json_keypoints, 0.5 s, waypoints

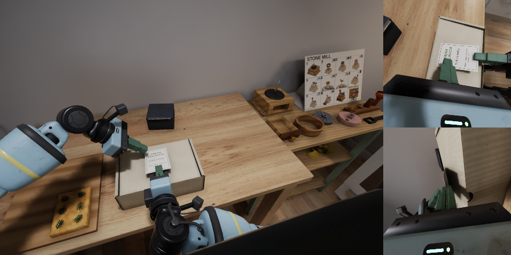R 426 -18 117, 97 -3 -25, -25 1 -97, 0. L 510 19 137, 0 -67 -75, -100 3 -3, 0. Base. Camera 97 -24 585, 70 -21 -68, -28 -96 0
{"right": {"points": [309.6, -15.4, 147.4, 428.3, -18.4, 127.0, 423.3, -18.3, 107.6]}, "left": {"points": [509.8, 99.1, 226.3, 499.6, 19.4, 136.6, 519.6, 18.7, 137.2]}, "base": [0.0, 0.0, 0.000]}

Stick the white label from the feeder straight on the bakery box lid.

{"right": {"points": [308.7, -15.3, 139.5, 427.3, -18.2, 119.0, 422.3, -18.0, 99.7]}, "left": {"points": [515.4, 58.2, 191.3, 504.8, -21.6, 101.8, 524.8, -22.3, 102.3]}, "base": [-0.1, -0.1, 0.000]}
